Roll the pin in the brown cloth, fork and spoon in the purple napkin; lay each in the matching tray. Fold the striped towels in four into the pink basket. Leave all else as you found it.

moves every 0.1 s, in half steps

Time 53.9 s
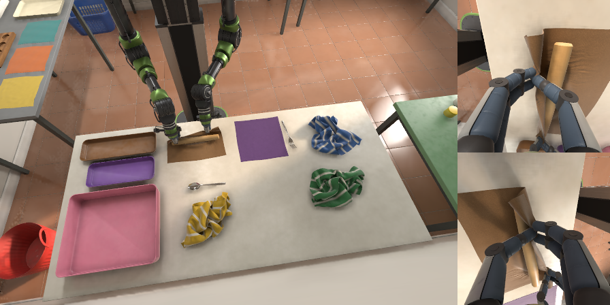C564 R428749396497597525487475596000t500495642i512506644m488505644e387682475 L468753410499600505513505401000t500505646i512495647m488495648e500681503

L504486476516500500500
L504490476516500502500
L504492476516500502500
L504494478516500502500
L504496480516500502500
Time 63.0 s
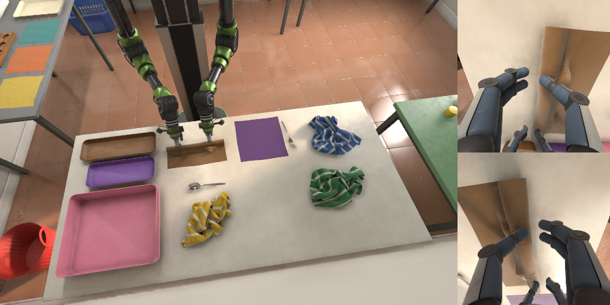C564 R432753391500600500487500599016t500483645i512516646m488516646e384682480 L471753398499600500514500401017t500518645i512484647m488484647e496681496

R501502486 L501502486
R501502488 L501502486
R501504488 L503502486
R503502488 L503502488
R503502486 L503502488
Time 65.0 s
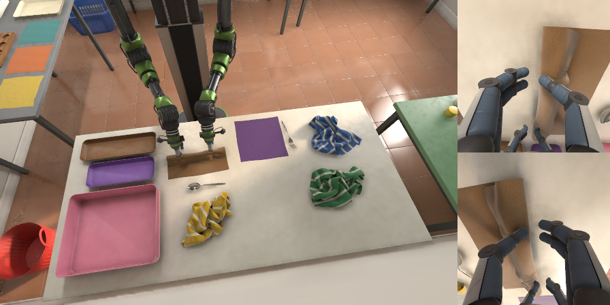C564 R433755378500600500487500599017t500482646i512516646m488516646e390681470 L473755386499600500514500401016t500517645i512484647m488484647e493681485

R503502488 L503504488t500501500
R503504486 L503502486
R503504486 L503502486
R501504486 L501502488t500501501
R501502486 L501502488
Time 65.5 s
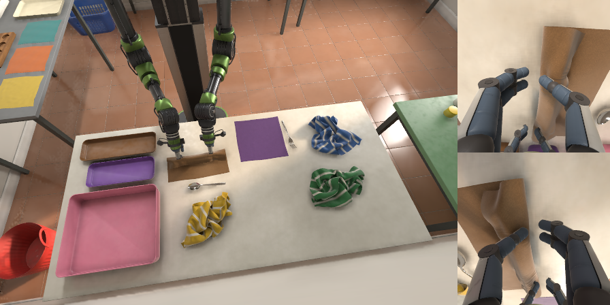C564 R434756375500600500487500599017t500482646i512516646m488516646e391681467 L473756382499600500513500401016t500517645i512484647m488484647e492681482

R501504488 L503502488
R501506488 L503504486
R503506488 L503506488
R503504490 L501506490
R501502494
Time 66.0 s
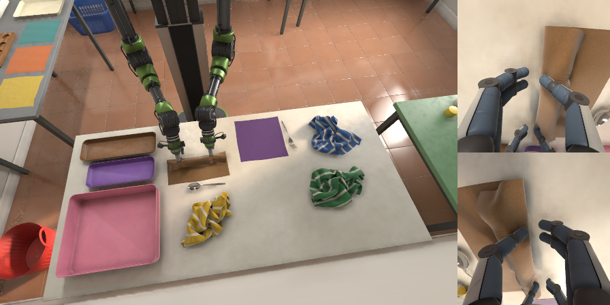C564 R434757372500600500487500599017t500482646i512516646m488516646e393680464 L474757379499600500514500401017t500518646i512484647m488484647e492681479

Rt500500499
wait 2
Rt500500501
Rt500500501
Lt500499500
R500494504 L500496502500500498500
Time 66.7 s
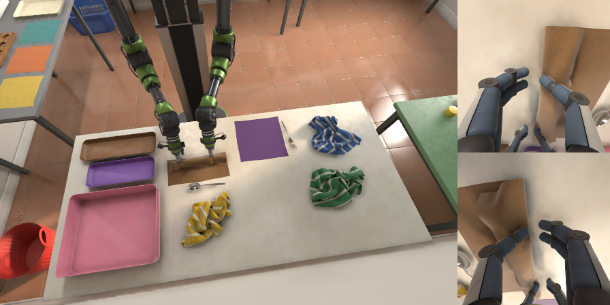C564 R434757372500600500487500599016t500483646i512516646m488516646e393680464 L474757379499600500514500401017t500517646i512484647m488484647e492681478

R500490504 L498490504
R500482504 L498484504
R500476504500498500500 L498478504
R500472502 L500474500
R502470498 L500470496
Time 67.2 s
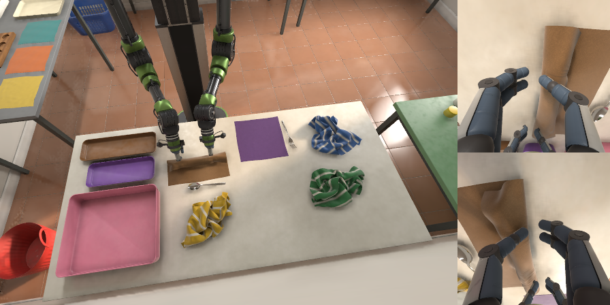C564 R434753372500600500486500599016t500483646i512516646m488516646e392681465 L474753379500600500514500401016t500517646i512484647m488484647e492681479

R501472490 L501474492
R503476486 L503476486
R502484480 L504484482
R504490478 L504490478
R502496480 L502496480
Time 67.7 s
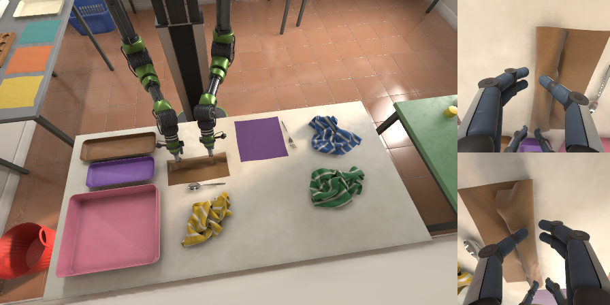C564 R435750369500600500486500599016t500483646i512516646m488516646e393680462 L474750376500600500514500401016t500517646i512484647m488484647e492680477

R502496484 L500498484
R501498492
hold
hold
hold
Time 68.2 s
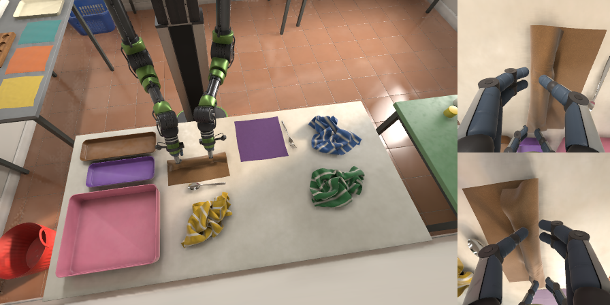C564 R435750366500600500486500599016t500483646i512516646m488516646e394680460 L474749374500600500514500401016t500517646i512484647m488484647e491680474

L500500502
R500500500
R500502500 L502502500
R500504500 L502502500
R500504500t500503499i500499500m500499500 L500504500i500501500m500501500
R500504500t500506498i500496499m500496499 L500504500
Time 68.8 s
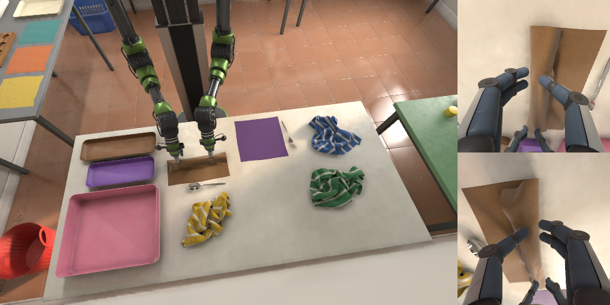C564 R435750366500600500486500599016t500483646i512516646m488516646e394680460 L475750373500600500513500401016t500517646i512484647m488484647e491680474

R500504500500502502500t500502499i500499500m500499500 L500506500t500499500
R500506500t500503499i500497499m500497499 L500506500
R500506500t500497501i500501501m500501501 L500506500
R500504498 L500506500
R500504498t500499500i500500501m500500501 L500506500498500498500t500499500i500501500m500501500
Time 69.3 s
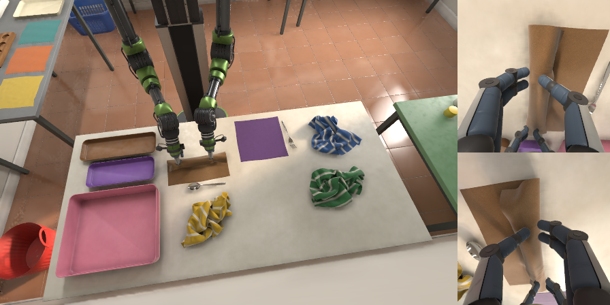C564 R435752366499600500487500599013t500485645i512515646m488514646e395679459 L475752373500600500513500401014t500516646i512485647m488485647e491680473

R500504500t500500501m500500501 L502504500
R500506500i500499500m500499500 L500504500
R500506500 L500504500
L500506500
R500504502
